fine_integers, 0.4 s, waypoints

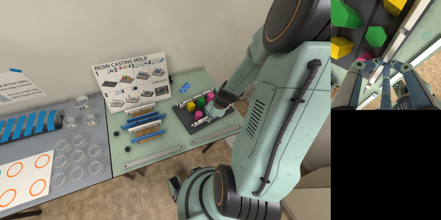R 301 -176 874, 10 -2 -99, -98 -16 -10, 3, tips 0 -14 146, 1 4 144, -8 6 143. Base. Camera 39 187 1515, 51 -18 -84, -33 -94 0
30147,-17560,87367,-23551,19990,-1463,311,0,-1392,14552,138,437,14407,-832,583,14318,0,0,0

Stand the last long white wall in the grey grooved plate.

30147,-17560,87167,-23553,19987,-1504,2059,0,1041,13000,-2249,-1358,11948,1606,-937,12312,2,-16,-3
